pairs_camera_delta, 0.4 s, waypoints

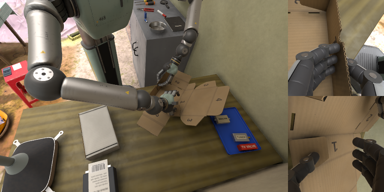R 167 33 707, 55 -2 83, -6 -100 2, 59, tips 0 -40 145, 23 37 147, 0 37 147, -23 38 147. L 106 -78 819, -51 80 32, -74 -60 31, 0, tips 0 12 144, 23 -2 145, 0 -4 146, -23 -7 145. Base. Camera 674, 2 -56 -82

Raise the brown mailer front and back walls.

R: position x=-9 y=-1 z=-4 rotation rx=+0.0 ry=+0.1 rz=+0.1 grip=+1 thumb thumb_x=+0 thumb_y=-1 thumb_z=+0 index index_x=+0 index_y=+0 index_z=+0 middle middle_x=+0 middle_y=+0 middle_z=+0 ring ring_x=+0 ring_y=+0 ring_z=+0 | L: position x=-2 y=+2 z=+6 rotation rx=+0.5 ry=-0.3 rz=+0.3 thumb thumb_x=+0 thumb_y=-22 thumb_z=-12 index index_x=+0 index_y=+3 index_z=-1 middle middle_x=+0 middle_y=+12 middle_z=-5 ring ring_x=+0 ring_y=+11 ring_z=-4 | base forward=-1 left=+0 turn_left=+0.0
